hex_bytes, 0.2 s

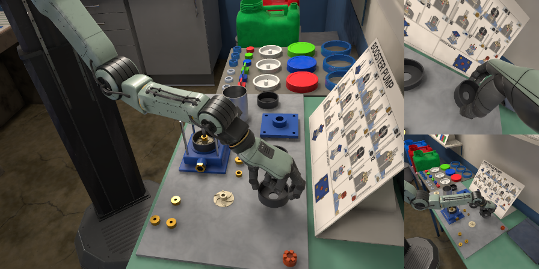R 102 669 606, 0 100 0, 93 0 -36, 73, tips 19 9 149, 30 101 150, 8 102 150, -13 51 68. Base. Camera 1548, -8 61 79, 99 13 0

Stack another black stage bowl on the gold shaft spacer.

88C70D6788008008007E580080080080080080080080080080080B7F2800800800
